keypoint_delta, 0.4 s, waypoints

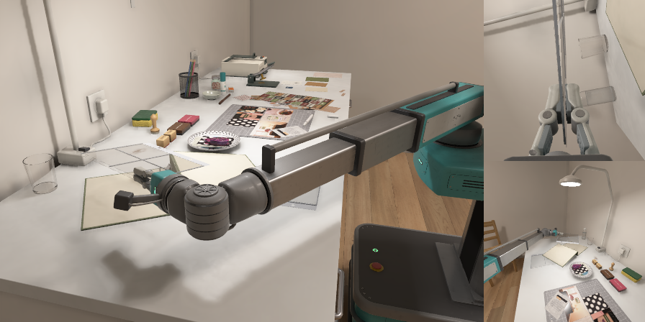R -194 330 650, -71 2 70, -10 99 -13, 1. Camera 1200, 0 42 91, 100 0 0

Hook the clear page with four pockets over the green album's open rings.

R361502504596509558591499559
